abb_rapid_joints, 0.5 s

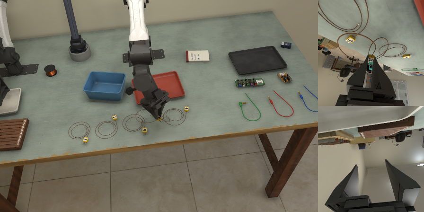R joints -1 -42 169 -23 87 -5, 362 -298 901, 97 4 -24, -6 100 -7, 75. L joints 2 16 106 30 110 32, 476 320 849, 46 33 -83, -57 82 1, 15. Camera 1164 285 1692, -66 4 -75, 12 99 -5
T_ROB_R: MoveAbsJ [-0.8,-42.0,169.0,-23.3,86.7,-5.2], vmax, fine, tool0;
T_ROB_R: g_MoveTo 75.0;
T_ROB_L: MoveAbsJ [2.4,16.2,105.6,30.0,110.3,32.2], vmax, fine, tool0;
T_ROB_L: g_MoveTo 14.9;

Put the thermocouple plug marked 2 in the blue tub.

T_ROB_L: MoveAbsJ [2.9,12.4,94.3,41.5,111.0,32.7], vmax, fine, tool0;
T_ROB_L: g_MoveTo 10.2;
